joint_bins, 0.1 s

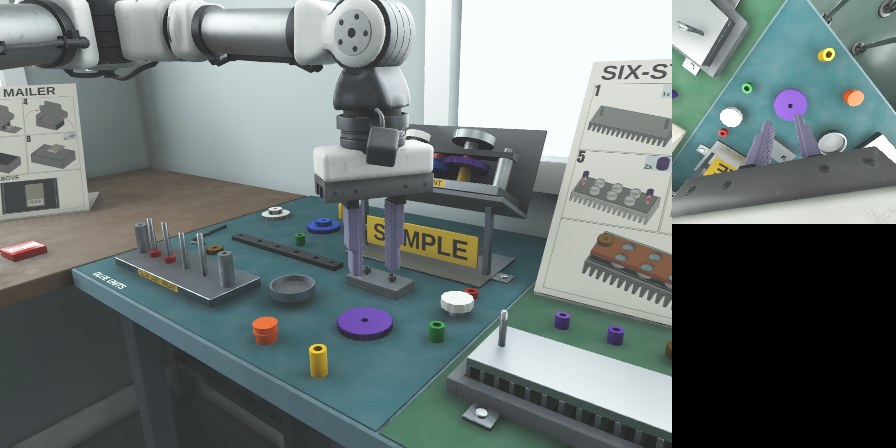R joints -26 96 92 119 86 85 43, 595 -232 76, 0 0 -100, -70 71 0, 30. Torso joints 632. Base. Camera 165 -443 269, 82 49 -30, 50 -87 -4

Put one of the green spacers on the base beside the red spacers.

139 126 128 120 129 129 124 69 127 128 128 128
